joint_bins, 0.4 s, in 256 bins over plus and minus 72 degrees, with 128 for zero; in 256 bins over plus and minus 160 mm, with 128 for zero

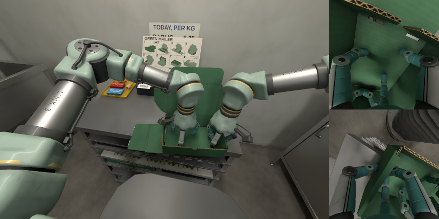R joints 121 26 -129 113 -84 70 134, 431 -129 875, -7 3 -100, -9 100 4, 12, tips 0 -24 144, 5 7 140, -5 8 140. L joints 107 13 -108 105 -102 85 121, 435 6 867, 0 -1 -100, 52 85 -1, 80, tips 0 48 146, 42 -24 146, -41 -24 146. Torso joints 259. Base. Head 11 41. Camera 107 16 1302, 73 15 -66, 20 -98 0

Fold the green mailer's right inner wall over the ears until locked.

126 139 131 128 132 125 119 23 128 129 128 126 127 127 130 127 127 128 128 128 128 128 128 128 146 128 128 128 127 128 128 127 128 128 128 128 128 128 128 128
